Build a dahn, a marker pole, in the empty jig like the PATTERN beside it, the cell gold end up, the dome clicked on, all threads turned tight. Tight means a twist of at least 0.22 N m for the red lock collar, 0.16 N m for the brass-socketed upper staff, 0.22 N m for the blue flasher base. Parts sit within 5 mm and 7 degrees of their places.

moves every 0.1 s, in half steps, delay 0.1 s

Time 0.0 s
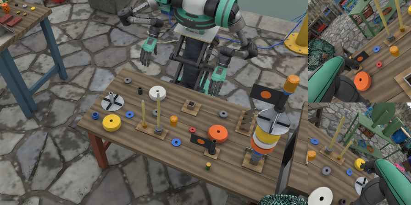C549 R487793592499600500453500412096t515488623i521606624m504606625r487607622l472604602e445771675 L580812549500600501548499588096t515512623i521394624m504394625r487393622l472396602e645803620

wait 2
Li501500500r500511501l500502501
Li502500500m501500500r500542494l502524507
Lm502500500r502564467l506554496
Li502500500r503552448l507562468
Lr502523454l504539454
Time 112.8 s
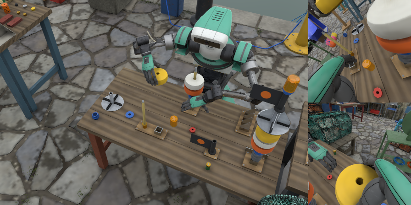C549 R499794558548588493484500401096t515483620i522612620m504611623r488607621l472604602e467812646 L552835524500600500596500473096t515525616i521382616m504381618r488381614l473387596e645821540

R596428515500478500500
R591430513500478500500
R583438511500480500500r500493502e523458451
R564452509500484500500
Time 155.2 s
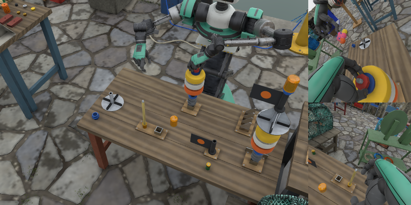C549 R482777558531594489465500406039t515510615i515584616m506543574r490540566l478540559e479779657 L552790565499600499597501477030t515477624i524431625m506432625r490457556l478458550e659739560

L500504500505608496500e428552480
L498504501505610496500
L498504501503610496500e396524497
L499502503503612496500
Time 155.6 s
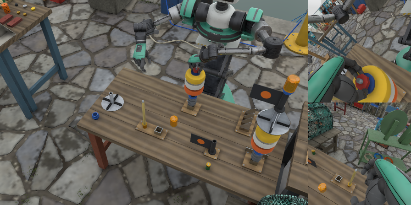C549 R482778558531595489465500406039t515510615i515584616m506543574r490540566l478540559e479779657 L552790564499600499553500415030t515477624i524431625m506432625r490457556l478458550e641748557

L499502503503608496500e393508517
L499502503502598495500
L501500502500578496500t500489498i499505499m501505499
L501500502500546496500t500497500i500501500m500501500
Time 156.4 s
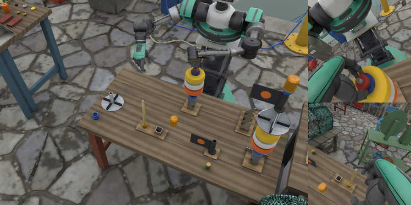C549 R482778558531594489465500406039t515510615i515584616m506543574r490540566l478540559e479779657 L551791565500600500488500401034t514479625i524429625m506430625r490457556l478458550e627749559

L504500503501392502500t501506500i500493500m500492500r500501502l500501501
L502500504501390502500m500492500r500503503l500502505e609488491
L502498504501388502500t500503500i500496500m500495500r500502506l500501504
L501498502501388502500m501499500r500501504l501502504e590460512
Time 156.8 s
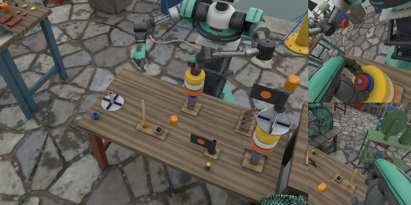C549 R482777558531594489465500406039t515510615i515584616m506543574r490540566l478540559e479779656 L552791565500600499553499416045t515484625i524423625m506423625r490459557l478459552e643748557

L501500502501390502500r500500503l501501504
L501500502501398502500r500500502l501501504e554440525
L501498502499408503500r500500502e529422532
L501498502499412503500r500500502
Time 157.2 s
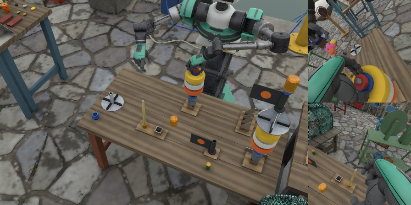C549 R482777558531594489465500406039t515510615i515584616m506543574r490540566l478540559e479779657 L552791565501600500598499479047t515484625i524422625m507422625r490460562l479461557e659737560

L500498500499414503500r500500502l500500501e489422537
L500498500499412503500r500500502
L500498500500406500500r500500502e459462516
L500498500500402500500
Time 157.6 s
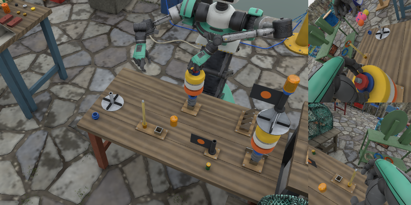C549 R482777558531594489465500406039t515510615i515584616m506543574r490540566l478540559e479779657 L552791565500600500591500542047t515484625i524422625m507422625r490460565l478461559e657721568

L499498498498396501500
L499496498498390501500
L501498502498388501500e395472531
L501498502499390498500
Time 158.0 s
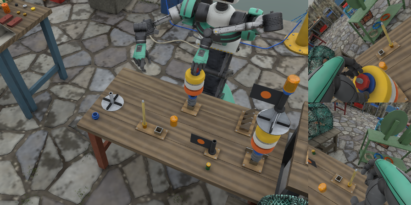C549 R482777558531595489465500406039t515510615i515584616m506543574r490540566l478540559e479779656 L552791565499600501537500593047t515484625i524422625m507422625r490460566l478461559e642715572

L501498502499390498500e398496532
L500500504500388500500
L500500504500388500500e416522523
L498500505502390499500t500497500i500502500m500502500e428540508
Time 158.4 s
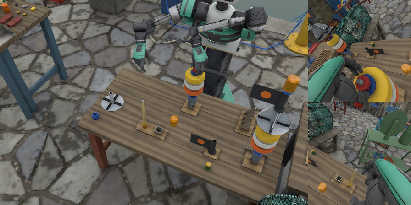C549 R482778558531595489465500406039t515510615i515584616m506543574r490540566l478540559e479779657 L552791565499600499448500585047t515484625i524422625m507422625r490460566l478461559e618714579

L497498504502392499500t500495500i500505500m500505500e446568480
L499500503500394500500t500495500e461576470
L504504503502412499500t500495500i500505500m500505500e463514516
L504504503502432499500t500495500i500505500m500505500
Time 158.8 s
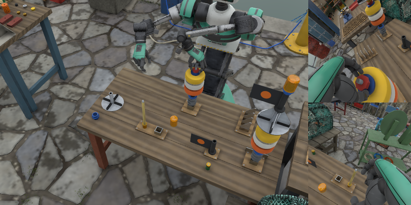C549 R482778558531595489465500406039t515510615i515584616m506543574r490540566l478540559e479779657 L552791566500600500402500522038t515480625i524427625m507427625r490460566l478461559e607724578

L499494503498444501500t500500499i500505500m500505500
L498496501499466503500t501501500i499500500m500505500
L499496498501488502500i499499500m500505500
Lt501496500i500502500m500501500
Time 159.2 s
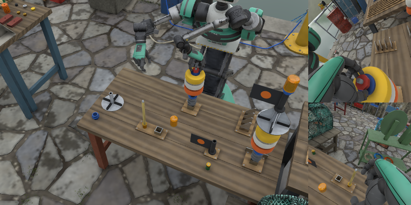C549 R482777558531594488465500406039t515510615i515584616m506543574r490540566l478540559e479779657 L552791566500600499401500490035t514481624i524430625m507431625r490460566l478461559e602718588

Lt501489498i500506499m500503498r500499498l501500499
Lt501485497i500508499m499505498r500500497l501500497
Lt501488498i499505499m499505498
Lt501488498i499506499m500506498r500500497
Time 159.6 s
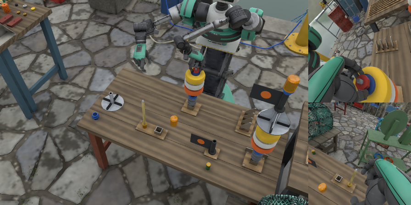C549 R482778558531594489465500406039t515510615i515584616m506543574r490540566l478540559e479779657 L552791566500600500401500489032t515479624i524431625m506432625r490460564l479461557e602718588

Lr500500497l501500497
L503500501500518500500
L503500501500552500500r500500497e520496481
L503500501502580499500r500500497l500500498e540504458
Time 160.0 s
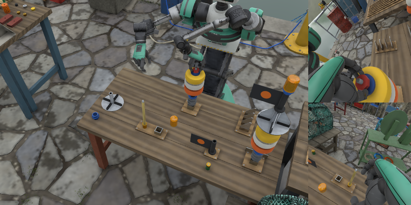C549 R482778558531594489465500406039t515510615i515584616m506543574r490540566l478540559e479779657 L552791566500600500400500500032t515479624i524431626m507432625r490460561l479461554e604717587

L502500499502598499500t500487497e551510446
L501500497500606500500t500485497i499507498m499506498r500499498l500499498
L499500498498608501500t500483496i499508498m499507497
L500500500500610500500l500499499
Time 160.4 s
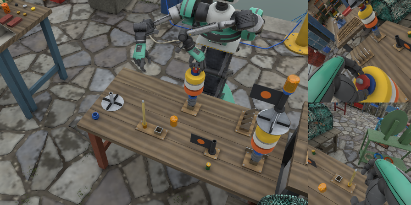C549 R482778558531594489465500406039t515510615i515584616m506543574r490540566l478540559e479779657 L552791565500600501426499567032t515479624i524431625m506432625r491460558l479460552e616716579

L502500499499610498500t500483496r499499499l500499499
L502502499499608498500
L502502499502608499500e595502471
L500502500502610499500r500499499l500499499
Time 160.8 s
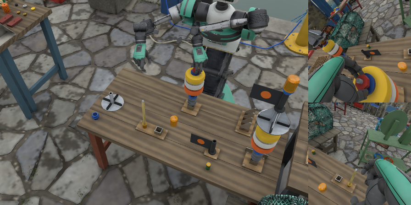C549 R482778558531594489465500406039t515510615i515584616m506543574r490540566l478540559e479779657 L552791565500600500488500599032t515478624i524431625m506432625r490459557l479459551e629714574

L500504500502610499500e600530469
L500504500502606499500
L500504500502602499500e583546475
L500504500502598499500
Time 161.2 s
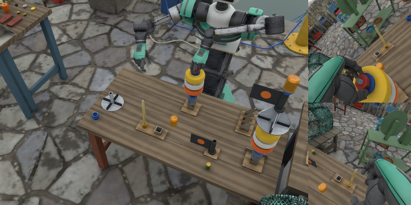C549 R482777558531594489465500406039t515510615i515584616m506543574r490540566l478540559e479779657 L552791565500600500564500577032t515478624i524431625m506432625r490458556l478458551e650719568

L500504500502590499500
L500506500504584498500e526550481
L500506500504582498500t499483496r500499500
L500504500504586498500e493556477
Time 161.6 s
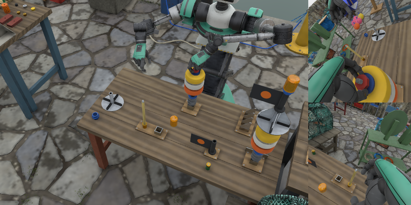C549 R482777558531594489465500406039t515510615i515584616m506543574r490540566l478540559e479779657 L552791565500600499598500518031t514478624i524431625m506432625r490458556l478458551e660730564

L500504500504590498500
L500504500504598498500
L500504500502606499500
L498502501501610497500e412536488
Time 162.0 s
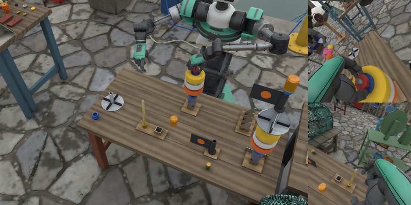C549 R482778558531595489465500406039t515510615i515584616m506543574r490540566l478540559e479779657 L552791565499600499584500445031t513478624i524431625m506432625r490457556l478458550e652745557

L499502503503612496500
L499502503503612496500e390514507
L501500502501608497500
L501500502500598496500
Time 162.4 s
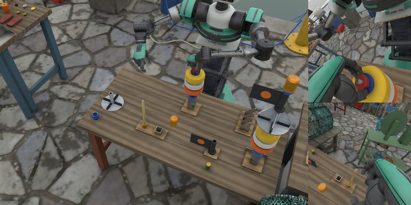C549 R482777558531595489465500406039t515510615i515584616m506543574r490540566l478540559e479779657 L552791565499600500517500401031t513478624i524431625m506432625r490457556l478458550e631749558

L499500503500582496500t501488498i499506499m501506499e420498523
L498500501501550497500t500497500i500502500m500502500
L500500500499512498500t500501500i500499500m500499500
L503500501499464498500t499501500i500499500m499498500
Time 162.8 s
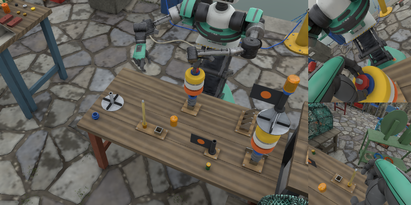C549 R482778558531594489465500406039t515510615i515584616m506543574r490540566l478540559e479779656 L551791565499600501469500405032t514479624i524431625m506432625r490457556l478458550e620749561

L503502501499426498500t499501500i500498500m500498500e562498481
L502502499500404500500t500502500i500497500m500498500
L500500500498394501500t501505500i500493500m500494500r500501502l500501501e603492483
L501500502499390503500t501504500m500494500l500501503
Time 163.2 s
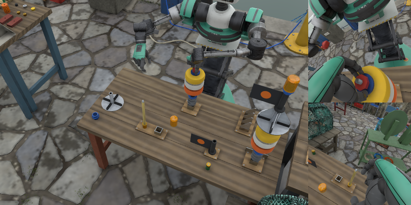C549 R482777558531594489465500406039t515510615i515584616m506543574r490540566l478540559e479779657 L552792565500600500514500401037t513481624i524429625m506429625r490457556l478458550e632749558

L501498502501390502500t502502500m500495500r500502506l501502506e603474501
L503498501501388502500r500501504
L502500499499390503500m501499500l500501503
L500500500499400503500r500500502l500500502e556442524
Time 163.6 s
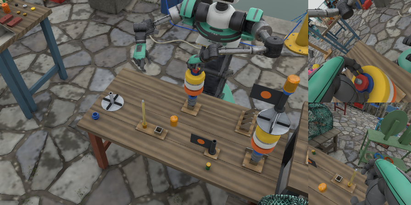C549 R482778558531594489465500406039t515510615i515584616m506543574r490540566l478540559e479779657 L552791565501600500582499443046t514484624i524423625m506423625r490459561l479460556e653744558

L500498500499408503500e527416533
L500498500498412501500r500500502l500500502
L501498502498412501500r500500502
L500498500499412503500l500500502
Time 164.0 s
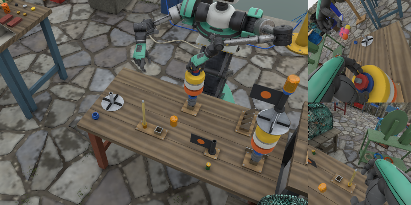C549 R482777558531594489465500406039t515510615i515584616m506543574r490540566l478540559e479779657 L552791565500600500600500509046t515484624i524422625m507423625r490459563l478461558e660729564

L501498497499408503500r500500502e460462518
L501498497500402500500l501500501
L500498500500396500500r500501501
L500496500498390501500
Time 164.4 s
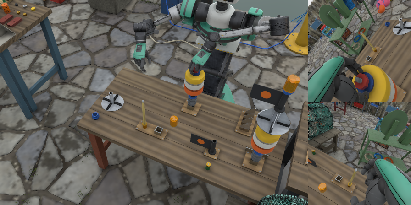C549 R482778558531595489465500406039t515510615i515584616m506543574r490540566l478540559e479779657 L552792565500600501572499570046t515484624i524422625m507423625r490459565l478461559e652719569

L499498503498388501500e396470533
L498498501497390499500
L501498502499390498500e398496532
L502498504500388500500
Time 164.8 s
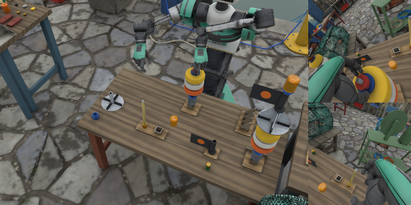C549 R482778558531595489465500406039t515510615i515584616m506543574r490540566l478540559e479779656 L552791565499600500499500600046t515484624i524422625m507423625r490460566l479461560e632713575

L500498504500388500500e416520523
L498500505502390499500t500498500i500502500m500501500
L497500504502392499500t500495500i500505500m500505500e446568480
L499500503500394500500t500495500i500505500e460584464
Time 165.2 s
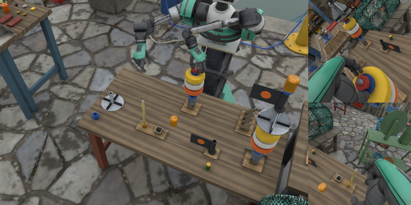C549 R482778558531594489465500406039t515510615i515584616m506543574r490540566l478540559e479779656 L552791566499600500419500559045t515483624i524423625m507423625r490460566l479461560e611721578

L503504501502410499500t500495500i500505500m500505500e461522510
L503502501502430499500t500496500i500505500m500505500
L501494502498442501500t500501500i500505500m500505500
L499496503501464502500i500506500m500505500
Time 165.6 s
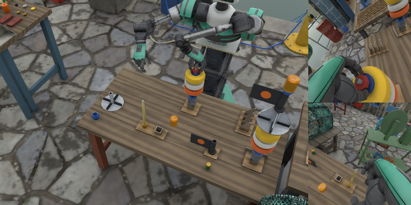C549 R482778557531595489465500406039t515510615i515584616m506543574r490540566l478540559e479779657 L552792565500600500400500505035t515479625i524429626m507429625r490460566l479461560e605722582

L500496500501486502500t501498500i500501500m499500500
Lt501491499i499503499m500502499r500500499l500500499
Lt501485497i499504498m500503498r500500497l500500497
Lt501486497i499506498m500505498
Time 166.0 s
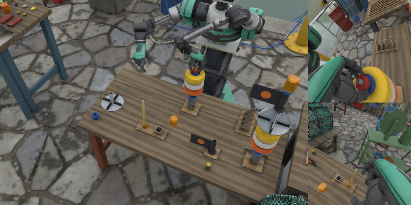C549 R482778558531594489465500406039t515510615i515584616m506543574r490540566l478540559e479779657 L552791565500600500401500489032t514479625i524431626m506431625r490460565l479461559e602718588

Lt502486497i499508498m500506498r500500497
Lr500500497l501499498
Ll501499498
L502500499500516500500r500500497l501499498
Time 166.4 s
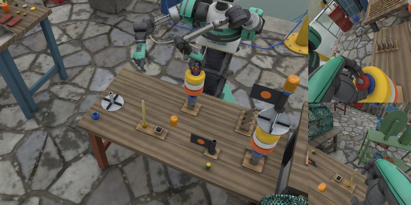C549 R482778558531594489465500406039t515510615i515584616m506543574r490540566l478540559e479779657 L552791566500600500401500489031t514478624i524431625m506432625r491460561l479460555e602718588

L502500499500548500500m500506498r500500497l500500498e519496484
L503500501502578499500t501486497l500500498e538504459
L502500499502598499500t500485497i499509498r499499498l500500498e551510446
L499500498500606500500t500483496i499510498m499507498l500499498e557500457
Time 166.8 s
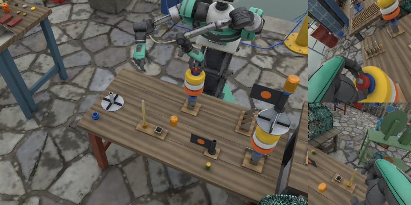C549 R482778558531594489465500406039t515510615i515584616m506543574r490540566l478540559e479779657 L552791566500600501405500531031t515478624i524431625m507432625r491460559l479460553e606718584

L499500498498608501500r500499499
L500500500500608500500r500499499
L500502500499608498500m500507498r500499499l500499499e575478481
L502502499499608498500
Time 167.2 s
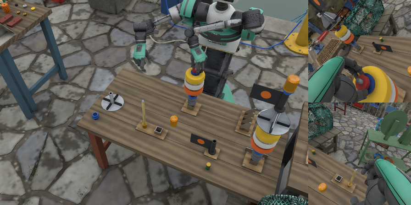C549 R482777558531594488465500406039t515510615i515584616m506543574r490540566l478540559e479779657 L552791565500600501457499590030t514478624i524432625m506432625r490459557l479459552e619716577

L502502499502610499500e595500471
L502502499502610499500t501483496r500499499
L503504501502608499500e600528469
L501504502502606499500
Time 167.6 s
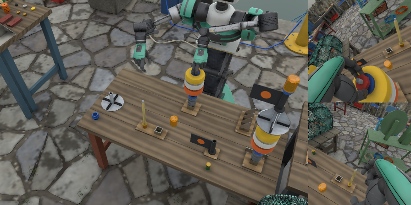C549 R482778558531594489465500406039t515510615i515584616m506543574r490540566l478540559e479779657 L552791565500600500537500593030t514477624i524432625m506432625r490458556l478458551e639715571

L501504502502604499500e583546475
L500506500502600499500
L500506500502590499500
L502506499504584498500e528554480
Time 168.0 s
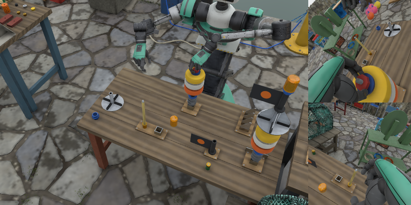C549 R482777558531594489465500406039t515510615i515584616m506543574r490540566l478540559e479779657 L552791565500600499591501542030t514477624i524432625m506432625r490458556l478458551e657724566

L500506500504582498500e511548481
L499506498504584498500
L500506500503590496500
L500506500503598496500
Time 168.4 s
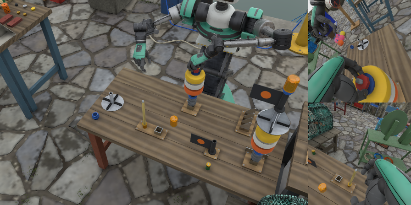C549 R482777558531594488465500406039t515510615i515584616m506543574r490540566l478540559e479779657 L552791565499600499596500472030t514477624i524432625m506432625r490458556l478458551e659739560

L500504500503606496500e432550480
L501504502505610496500
L499504503505612496500e400530496
L499502503503612496500
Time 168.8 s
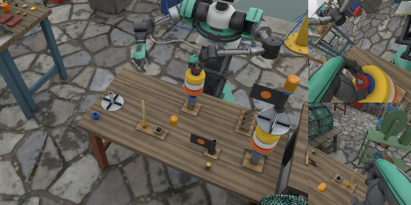C549 R482778558531595489465500406039t515510615i515584616m506543574r490540566l478540559e479779657 L552791565499600499547500412030t514478624i524432625m506432625r490458556l478458551e642748557

L501502502503608496500e392508515
L501502502502598495500
L501500502500584496500t501487497i499507498m500505498
L501500502501554497500t500496499i499503499m500502499
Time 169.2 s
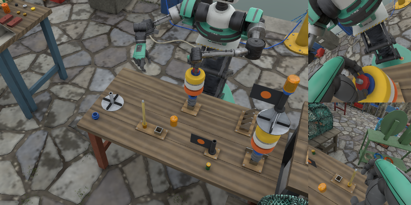C549 R482777558531595489465500406039t515510615i515584616m506543574r490540566l478540559e479779657 L552791565499600500484500401030t514478624i524432625m506432625r490458556l478458551e626749559

L500500500501516497500t500501500i500499500m500499500e484494508
L502502499499470498500t500501500i500499500m500499500
L502502499500432500500t500501500i500498500m500498500
L503500501500406500500t500502500i500498500m500498500e587498478
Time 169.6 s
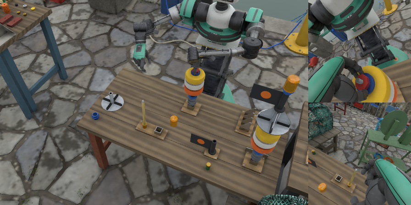C549 R482778558531594489465500406039t515510615i515584616m506543574r490540566l478540559e479779657 L552792565500600500492500400035t514480624i524430625m506430625r490458556l478458551e626750559

L501500502500394500500t501505500i500493500m500494500r500501501l500501501
L501500502501390502500t501506500i500491500m500491500r500503503l500500503e608488489
L501500502501388502500t501503500i499492500m500491500r500501506l500501504
L501500502501388502500i499498500m500493501r500501505l501502506e596466509
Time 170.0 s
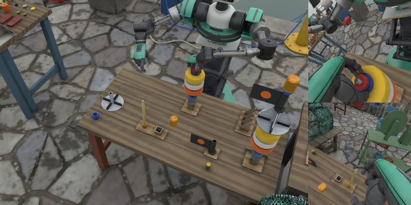C549 R482777558531594489465500406039t515510615i515584616m506543574r490540566l478540559e479779657 L552792565501600499566499425048t514485624i524421625m506422625r490460559l478458554e647747557

L501500502499390503500m500498501
L501498502499398503500m500502500r500500502l500501502e559438525
L501500502501406502500r500500502l500500502e533424531
L501498502501412502500r500500502
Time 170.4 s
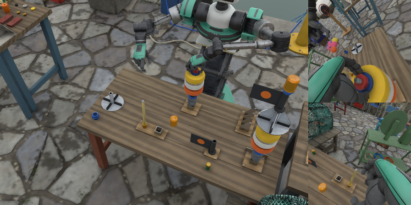C549 R482778558531594489465500406039t515510615i515584616m506543574r490540566l478540559e479779657 L552792565501600500600499491048t515484624i523422625m506421625r490460563l478460558e659734562

L500498500499414503500r500500502e496418538
L500498500499414503500r500500502l500501501
L502498499498408501500e464458518
L500500500498402501500
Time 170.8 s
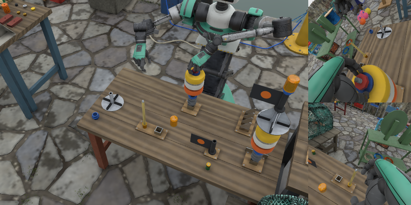C549 R482777558531594489465500406039t515510615i515584616m506543574r490540566l478540559e479779657 L552792565500600500589500545047t515484624i523422625m506422625r490460565l478461559e658721568

L499498498498398501500
L500496500498394501500
L499496503498390501500e400470531
L499498503500388500500
